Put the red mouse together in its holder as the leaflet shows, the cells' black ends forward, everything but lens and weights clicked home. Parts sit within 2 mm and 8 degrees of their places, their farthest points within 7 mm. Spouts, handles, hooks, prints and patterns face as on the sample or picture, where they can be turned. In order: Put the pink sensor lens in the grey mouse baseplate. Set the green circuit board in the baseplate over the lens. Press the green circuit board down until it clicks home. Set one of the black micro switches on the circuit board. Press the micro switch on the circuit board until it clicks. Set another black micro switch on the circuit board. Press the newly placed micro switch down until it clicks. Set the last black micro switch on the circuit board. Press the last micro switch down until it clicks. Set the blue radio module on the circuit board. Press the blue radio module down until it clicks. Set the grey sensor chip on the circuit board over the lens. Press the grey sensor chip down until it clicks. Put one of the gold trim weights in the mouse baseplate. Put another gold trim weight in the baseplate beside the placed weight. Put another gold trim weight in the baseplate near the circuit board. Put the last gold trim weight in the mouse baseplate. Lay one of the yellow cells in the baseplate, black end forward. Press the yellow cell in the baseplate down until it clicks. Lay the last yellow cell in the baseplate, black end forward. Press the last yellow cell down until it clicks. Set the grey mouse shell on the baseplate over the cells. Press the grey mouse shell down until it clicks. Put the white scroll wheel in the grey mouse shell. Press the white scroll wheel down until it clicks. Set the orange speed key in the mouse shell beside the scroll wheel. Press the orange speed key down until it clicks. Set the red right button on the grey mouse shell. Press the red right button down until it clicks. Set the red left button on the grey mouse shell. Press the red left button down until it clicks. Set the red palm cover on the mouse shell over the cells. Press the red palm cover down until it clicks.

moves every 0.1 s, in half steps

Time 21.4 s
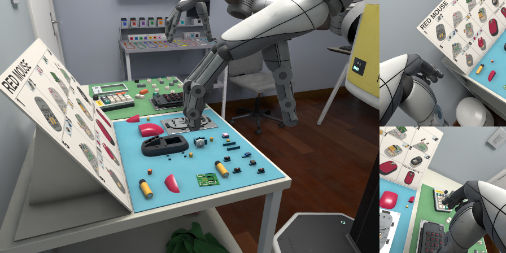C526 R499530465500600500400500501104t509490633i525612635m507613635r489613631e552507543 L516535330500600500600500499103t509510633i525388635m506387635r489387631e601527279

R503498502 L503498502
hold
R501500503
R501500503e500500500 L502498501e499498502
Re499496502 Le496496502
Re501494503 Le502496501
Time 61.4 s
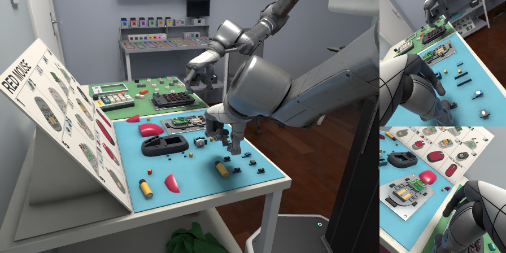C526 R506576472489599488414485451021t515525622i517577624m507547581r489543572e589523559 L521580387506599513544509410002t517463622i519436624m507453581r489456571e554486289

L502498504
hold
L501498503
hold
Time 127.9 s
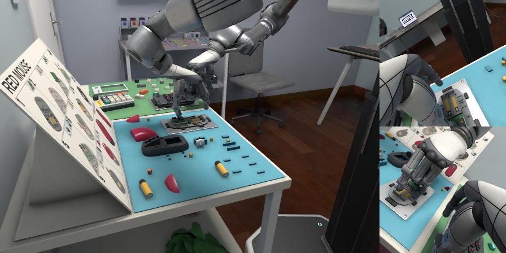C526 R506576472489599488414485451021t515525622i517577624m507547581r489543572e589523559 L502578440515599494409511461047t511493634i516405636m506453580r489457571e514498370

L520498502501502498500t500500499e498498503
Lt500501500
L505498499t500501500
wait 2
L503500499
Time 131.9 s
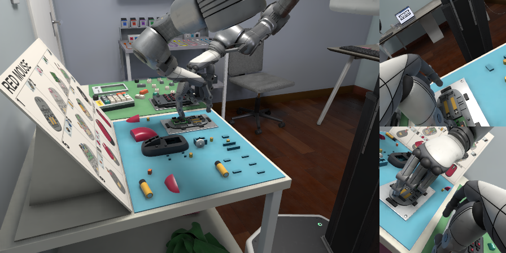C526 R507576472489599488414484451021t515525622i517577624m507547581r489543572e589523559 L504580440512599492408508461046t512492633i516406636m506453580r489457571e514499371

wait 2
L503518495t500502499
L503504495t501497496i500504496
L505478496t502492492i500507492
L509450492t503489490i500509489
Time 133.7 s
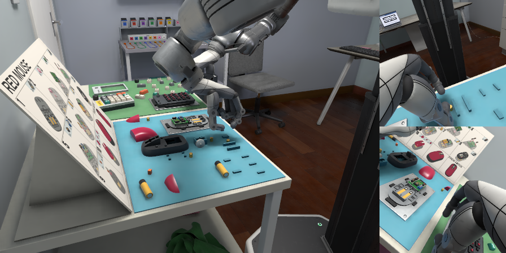C526 R506576472489599488414485451021t515525622i517577624m507547581r489543572e589523559 L524580410520593470407509465006t517466622i519434624m506453580r489457571e515497348

L507514492t500499500i500501499m500500501r500499500
L504504498i499498501r500500501
Lr500500501
hold
hold
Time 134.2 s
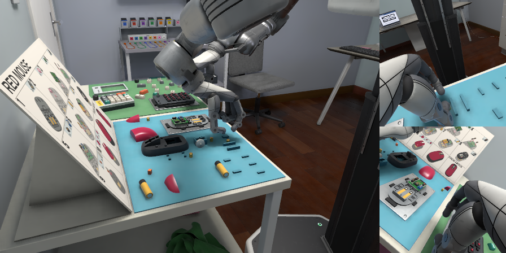C526 R506576472489599488414485451021t515525622i517577624m507547581r489543572e589523559 L525582410520593470407509465005t517465622i518434624m506453581r489457571e516498348

L501504498
L501510498
L503520499
L503526499
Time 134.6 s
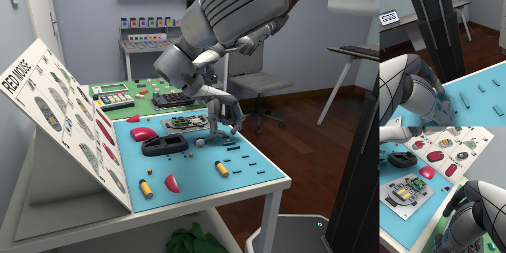C526 R506576472489599488414485451021t515525622i517577624m507547581r489543572e589523559 L525585410520593470407509465005t517465622i518434624m506453581r489457571e516499349

L502526497
L502522497
L503514499
L503506499
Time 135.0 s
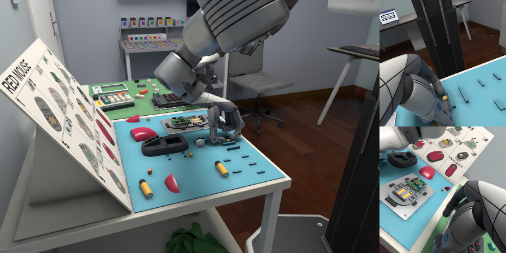C526 R506576472489599488414485451021t515525622i517577624m507547581r489543572e589523559 L525589410520593470407509465005t517465622i518434624m506453581r489457571e517502350

L501502498
hold
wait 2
Lt500497500i500504500
Lt501496500i501505500
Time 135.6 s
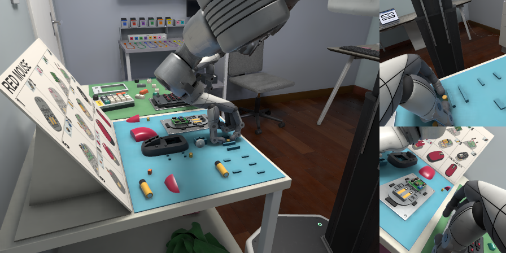C526 R506576472489599488414485451021t515525622i517577624m507547581r489543572e589523559 L525589410520593470407509465003t517464622i518435624m506453580r489457571e518503350

Lt501496500i501506500
Lt501496500i501506499
Lt501496500i501506499
Lt500499500i500502499
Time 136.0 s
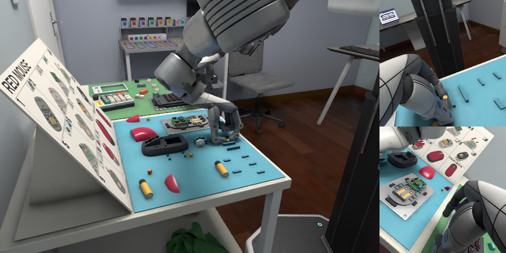C526 R506576472489599488414485451021t515525622i517577624m507547581r489543572e589523559 L525589410520593470407509465000t518461623i520440625m506453580r489457571e518503350

Lt500498499i500503498m500500497r500500498
Lr500500497
Lt500496499i500504499m500500496r500500497
L504498498498500499500m500500497r500500497
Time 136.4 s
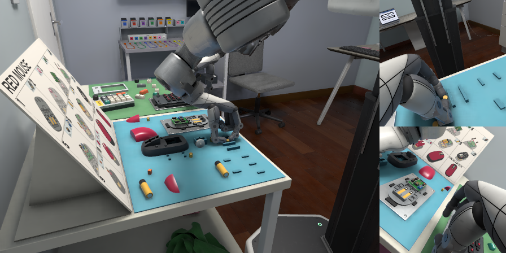C526 R506576472489599488414485451021t515525622i517577624m507547581r489543572e589523559 L525589410520593470407509465000t518461622i519440624m507453577r489457568e518503350

hold
Li501504498m500500498r500499498
hold
L501496498
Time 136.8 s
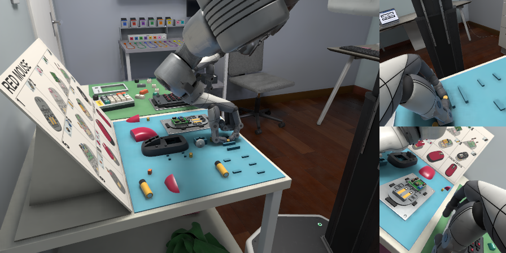C526 R506576472489599488414485451021t515525622i517577624m507547581r489543572e589523559 L525589410521593469407509465000t518461623i519441624m507453574r489456566e518503351

L500492500
L495486504501492503500
L491480511502480504500e496486486
L483478522503464506500e499484478
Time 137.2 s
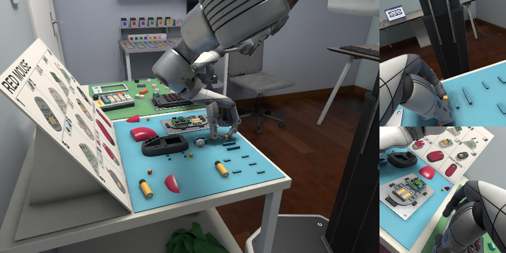C526 R506576472489599488414485451021t515525622i517577624m507547581r489543572e589523559 L523586412522593472410508457000t518461623i519441624m507453574r489456566e517501349

L472478532504448509500e504492470
L468482539504438509500e508494463
L463484543503432511500
L464488546502430513500
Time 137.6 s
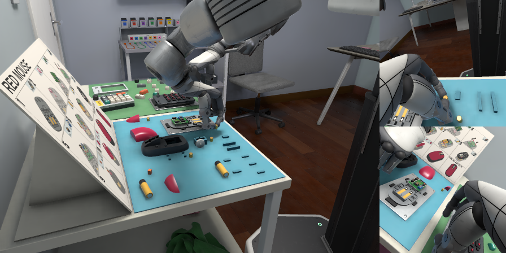C526 R506576472489599488414485451021t515525622i517577624m507547581r489543572e589523559 L516582421525595483438502422000t518461623i519441624m507453574r489456566e518499342

L464494546500428512500
L464498546499428513500
L463500548497428512500e503494483
L465502549496430511500e502500492
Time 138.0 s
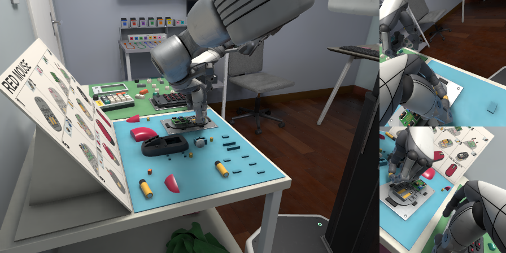C526 R507576472489599488414485451021t515525622i517577624m507547581r489543572e589523559 L508582432523597493485496401000t518461623i519441624m507453574r489456566e519498337

L465504549496430511500e510520499
L469506549496432511500e522546506
L472508544495438509500e531566514
L476510537495448509500e532568521
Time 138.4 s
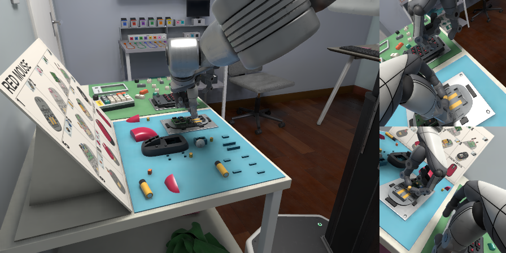C526 R506576472489599488414485451021t515525622i517577624m507547581r489543572e589523559 L501584441520598497526492404000t518461623i519441624m507453574r489456566e523505338

L483510525496464507500
L492506514498478503500
L497502505
L500500500501498503500
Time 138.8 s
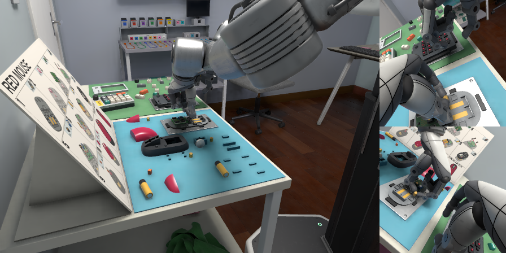C526 R506576472489599488414485451021t515525622i517577624m507547581r489543572e589523559 L498585445518598498544491410000t518461623i519441624m507453574r489456566e526512341

L501498498
hold
L501500498498500499500
L500502500495502497500
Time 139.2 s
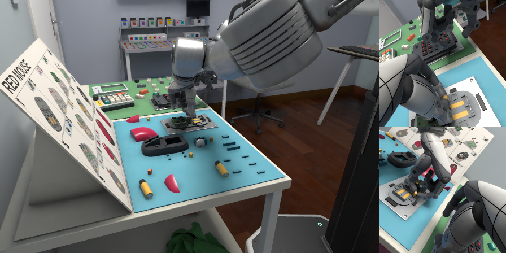C526 R506576472489599488414485451021t515525622i517577624m507547581r489543572e589523559 L498585445518598498543491410000t518461623i519441624m507453574r489456566e526512341

L498502499493502496500
L499502497
L503500499
L505498503
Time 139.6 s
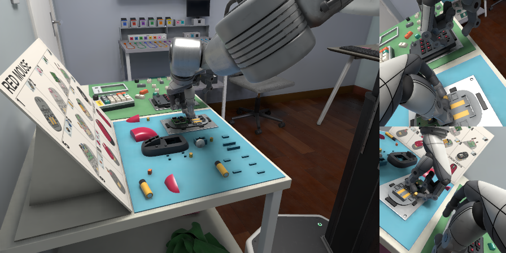C526 R506576472489599488414485451021t515525622i517577624m507547581r489543572e589523559 L498586445519598495542487410000t518461622i519441624m507453574r489456566e525511343

hold
L503500502
hold
L501500498
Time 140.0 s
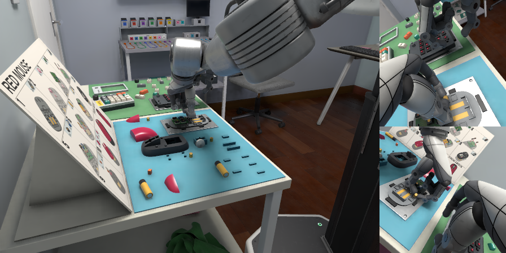C526 R506576472489599488414485451021t515525622i517577624m507547581r489543572e589523559 L498586446519598495542487410000t518461623i519441624m507453574r489456566e525512344

Li500502499m500500499r500500499
hold
hold
Lt500498499i500501499
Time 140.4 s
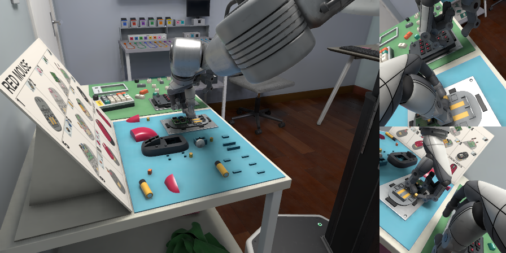C526 R506576472489599488414485451021t515525622i517577624m507547581r489543572e589523559 L498586446519598495542487410000t518461623i519441624m507453573r489456565e525511344

Lt500501500i500501500m500500501r500500501
Li500499500
Lt500501500
Lt500501500i500499500
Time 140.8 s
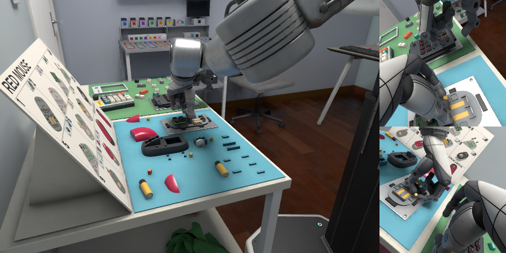C526 R506576472489599488414485451021t515525622i517577624m507547581r489543572e589523559 L498586446519598495542487410000t518462623i519439624m507453574r489456566e525512344

Lt500501500i500499500
Lt500504500i500496500
Lt500503500i500495500m500500501r500500501
Lt500501500m500500502r500501503
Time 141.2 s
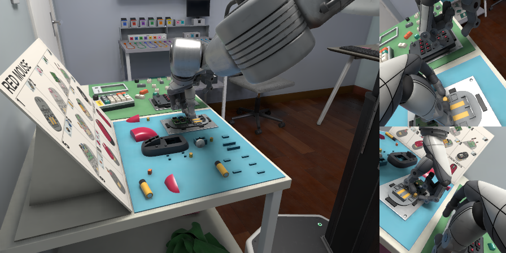C526 R506576472489599488414485451021t515525622i517577624m507547581r489543572e589523559 L498586446519598495542487410004t517465623i519436624m507453575r489456566e525512344

Li499499500m500501504r500501504
L502494497m500500504
L502488497r500500502
L503484499m500499502
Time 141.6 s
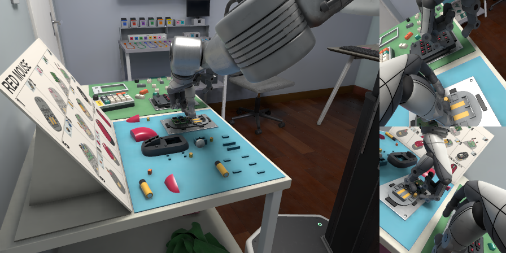C526 R506576472489599488414485451021t515525622i517577624m507547581r489543572e589523559 L498585445519598495542487410004t517464623i518434624m507453579r489457570e524511343

L503482499r500500501
L501484498m500500501
hold
hold
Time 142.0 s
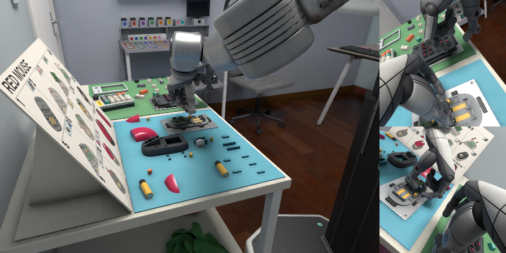C526 R506576472489599488414485451021t515525622i517577624m507547581r489543572e589523559 L498583446519598495542487410004t517464623i518434624m507453580r489457571e524510343

hold
R489490512502490504500 L509494484502500501500t500501500i500499500
R478482526503482506500 L516488468505498503500
R471484534503478506500 L526484443509496505500
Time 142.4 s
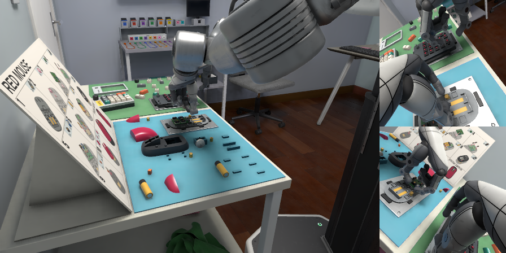C526 R503574476487599488419483444021t515525622i517577624m507547581r489543572e586518562 L500581442518598497544490411005t517465623i518433624m507453580r489457571e525510339

R472492532504478505500 L537484420512496507500
R483496518502486504500 L546488404515496511500i500500499
L550494397515494511500
R503498499 L548504405513494510500
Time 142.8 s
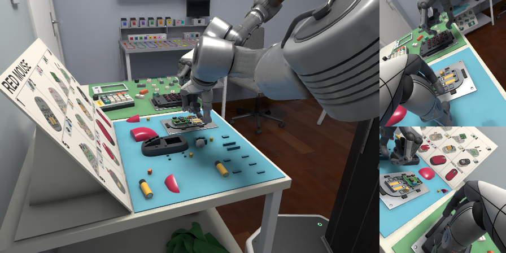C526 R500574479486598489424482437021t515525622i517577624m507547581r489543572e582511566 L509579422510599508547502412006t517465623i518434624m507453580r489457571e540513317

L540510419512496507500
L528512444509498505500
L516508465505498503500
L507504483
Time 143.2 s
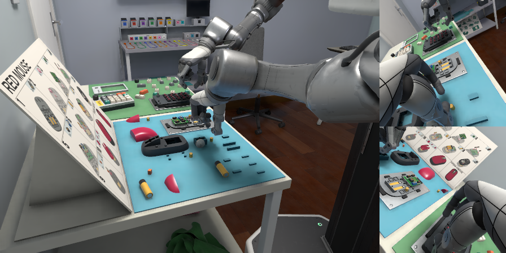C526 R500574479486598489424482437021t515525622i517577624m507547581r489543572e582511566 L513581412506599513549509413006t517465623i518434623m507453580r489457571e553514304

hold
hold
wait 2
L503504499
L503512499
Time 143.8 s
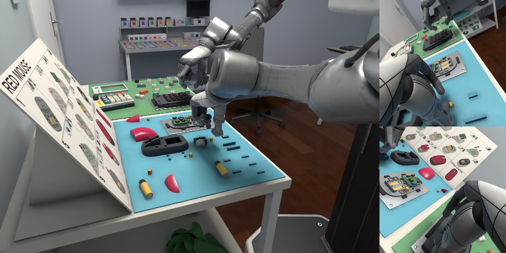C526 R500574479486598489424482437021t515525622i517577624m507547581r489543572e582511566 L513582412507599513549508413006t517465623i518434623m507453580r489457571e554514304

L503520499
L502524501
L503524499501500503500
L503522499
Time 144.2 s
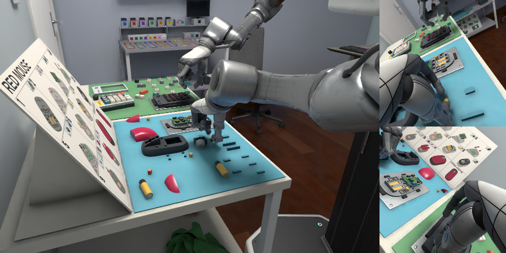C526 R500574479486598489424482437021t515525622i517577624m507547581r489543572e582511566 L514587412506599513549509413006t517465623i518434623m507453580r489457571e556516305

L503514499
L503506499
L501502498
hold
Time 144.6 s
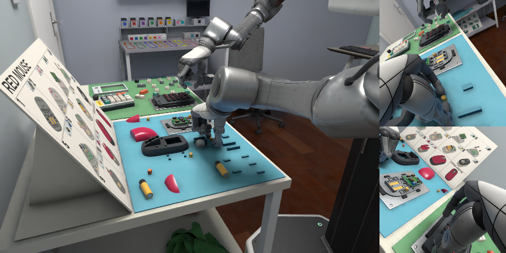C526 R500574479486598489424482437021t515525622i517577624m507547581r489543572e582511566 L514589412506599514549509413006t517465623i518434623m507453580r489457571e557518305

hold
hold
Lt501496500i500503500
Lt501494500i500505501
Li500505500
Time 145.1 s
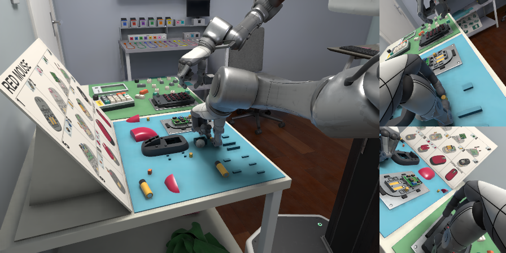C526 R500574479486598489424482437021t515525622i517577624m507547581r489543572e582511566 L514589412506599514549509413000t518461623i519436624m507453580r489457571e557518305

Lt501494500i501505500
Lt500499499i500501499
Lt501497498i501504498m500500499r500500499
Lm500500497r500500497
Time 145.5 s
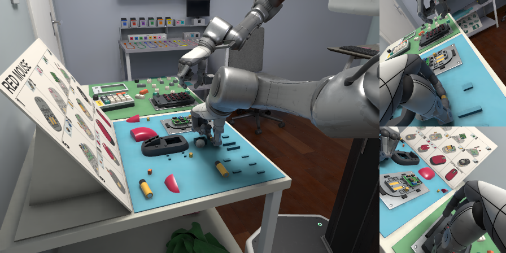C526 R500574479486598489424482437021t515525622i517577624m507547581r489543572e582511566 L514589412506599514549509413000t518460622i519438624m507453579r489457571e557518305

Lm500500496
Lr500500497
Lm500500497r500499497
hold
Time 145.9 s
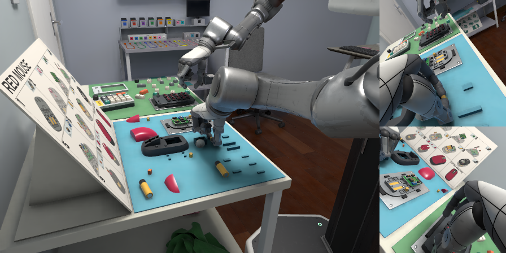C526 R500574479486598489424482437021t515525622i517577624m507547581r489543572e582511566 L514589412506599514549509413000t518460622i519438624m507453575r489456566e557518305

L502496501
L502492501
L498486511497502501500e477488508
L494478527495504501500
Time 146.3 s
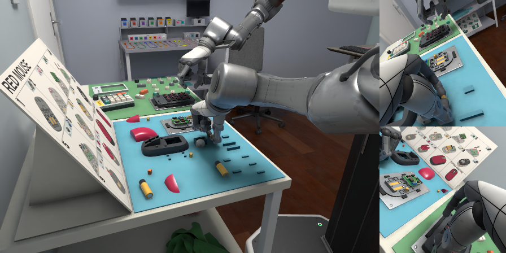C526 R500574479486598489424482437021t515525622i517577624m507547581r489543572e582511566 L513588412506599513548509413000t518460622i519438624m507453574r489456566e555517306

L485474549489506503500
L479476573484510504500
L474482593480512507500
L472492601479512509500
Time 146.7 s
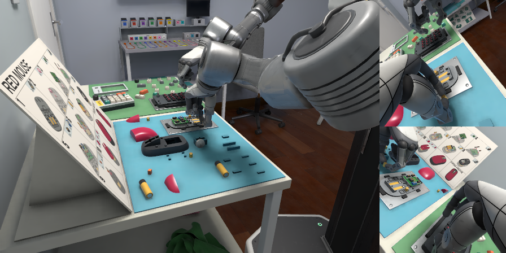C526 R500574479486598489424482437021t515525622i517577624m507547581r489543572e582511566 L508584429502600500541499409000t518460622i519438624m507453574r489456566e541517319

L473500595480512507500
L478504582483512506500
L483506562487510506500
L489506540492506507500
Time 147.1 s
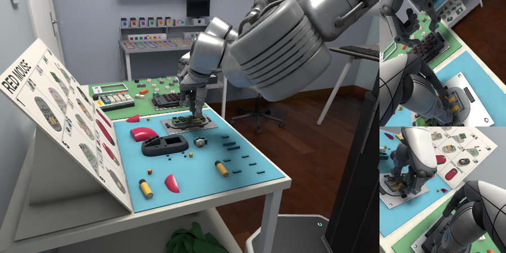C526 R500574480486598489424482437021t515525622i517577624m507547581r489543572e582511566 L503585445498599488535489407000t518460622i519438624m507453574r489456566e529517341

L495502520
hold
hold
hold
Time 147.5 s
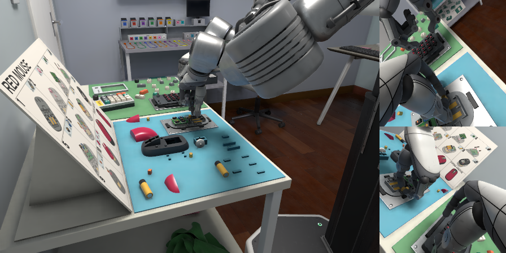C526 R500574479486598489424482437021t515525622i517577624m507547581r489543572e582511566 L502585446497599487534489407000t518460622i519438624m507453574r489456566e528517344

hold
L501502498502502504500
L502504497505504507500
L502504497
L502502497
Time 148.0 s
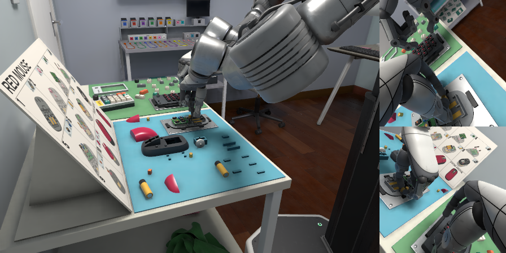C526 R500574479486598488424482437021t515525622i517577624m507547581r489543572e582511566 L502586446493599489533492406000t518460622i519438624m507453574r489456566e530518343

L502500501
L503500502
L503498502
hold
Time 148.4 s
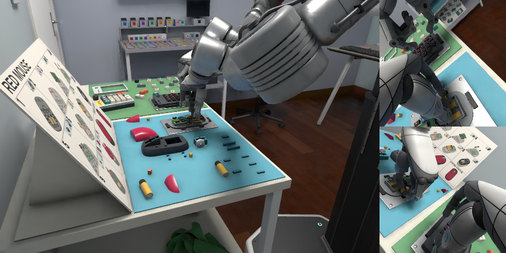C526 R500574479486598488424482437021t515525622i517577624m507547581r489543572e582511566 L502587447493599489533492406000t518460622i519438624m507453574r489456566e530519343

L503498499
L501500498
hold
hold
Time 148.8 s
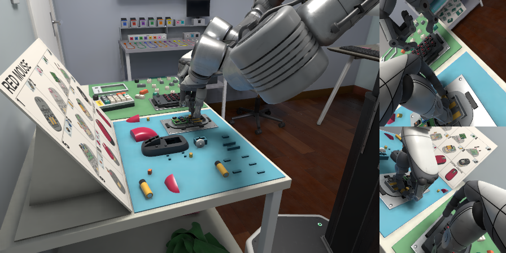C526 R500574479486598489424482437021t515525622i517577624m507547581r489543572e582511566 L502587447493599489533492406000t518460622i519438624m507453574r489456566e530519344

hold
Lt500498500i500502500
Lt500499500i500500501
Lt500501500i500499500
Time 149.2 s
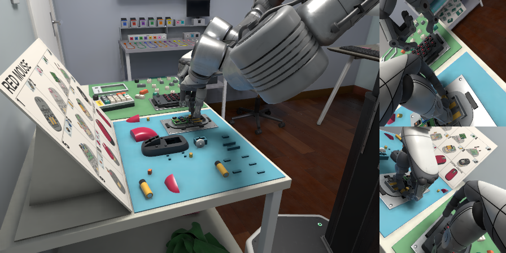C526 R500574479486598488424482437021t515525622i517577624m507547581r489543572e582511566 L502587447493599489533492406000t518460622i519438625m507453574r489456566e530519344

hold
Lt500502500i500499499
Li500499500
Lt500502500i500498500
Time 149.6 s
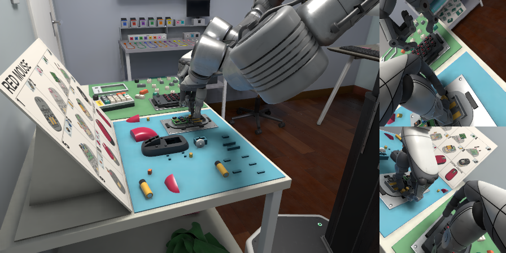C526 R500574479486598488424482437021t515525622i517577624m507547581r489543572e582511566 L502587447493599489533492406001t518462622i519436624m507453574r489456566e530519344

Lm500500502r500500501
L502494497m500500504r500501503
L502488497t500501500m500500504r500501504
L501484498i499500500m500500503r500501504
